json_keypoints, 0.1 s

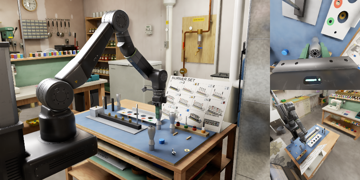R 605 -114 97, 0 0 -100, 92 39 0, 35. Base. Camera -365 -853 524, 71 67 -22, 68 -73 -2
{"arm": {"points": [605.7, -114.8, 216.6, 579.9, -124.9, 96.6, 630.5, -103.7, 96.5]}, "base": [0.0, 0.0, 0.000]}

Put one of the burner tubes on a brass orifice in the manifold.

{"arm": {"points": [605.5, -113.9, 230.7, 582.1, -123.3, 110.7, 628.6, -103.7, 110.7]}}
